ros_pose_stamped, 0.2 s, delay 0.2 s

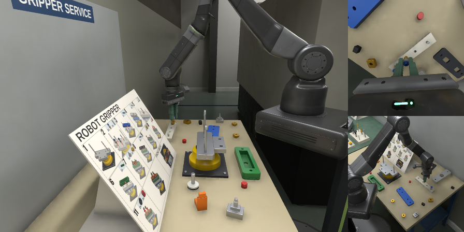R 512 274 864, 0 0 -100, -19 98 0, 14. Base. Camera -294 848 1201, 77 -55 -32, -59 -81 -3
pose: {position: {x: 0.5120, y: 0.2737, z: 0.8644}, orientation: {x: -0.097, y: 0.995, z: 0.000, w: 0.002}}
gripper: {position: 0.0142}
base: {forward: 0.0000, left: 0.0000, turn_left: 0.000}

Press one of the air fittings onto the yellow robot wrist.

pose: {position: {x: 0.4290, y: 0.2819, z: 0.9218}, orientation: {x: -0.137, y: 0.991, z: -0.001, w: -0.002}}
gripper: {position: 0.0000}
